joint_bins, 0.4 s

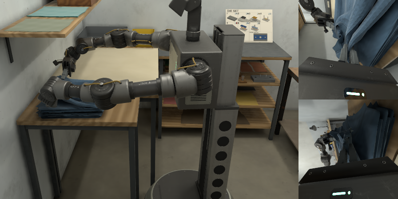R joints 87 35 -102 44 -27 66 -44, 718 -254 119, 15 91 -39, 11 -40 -91, 7. L joints 80 3 -70 32 -53 35 119, 722 -55 119, 11 -92 -39, 13 40 -91, 8. Torso joints 633. Base. Camera 342 1380 803, -6 -89 -45, -100 7 0

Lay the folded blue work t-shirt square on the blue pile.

125 113 120 97 127 145 142 12 136 110 89 87 146 170 155 10 127 128 128 128
